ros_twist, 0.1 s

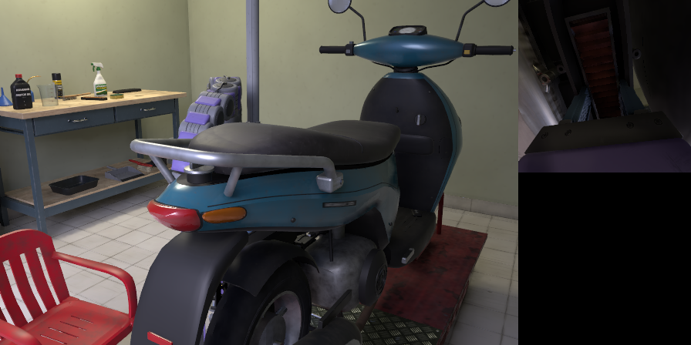R 697 -4 771, 73 69 1, -1 -1 100, 53. Base. Camera 1822 -269 1306, -94 22 -27, 23 97 0

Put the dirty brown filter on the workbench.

twist: {linear: {x: 0.000, y: 0.000, z: 0.000}, angular: {x: 0.00, y: 0.00, z: 0.00}}
gripper: {position: 0.013}
cmd_vel: {linear: {x: 0.000, y: 0.000}, angular: {z: 0.00}}
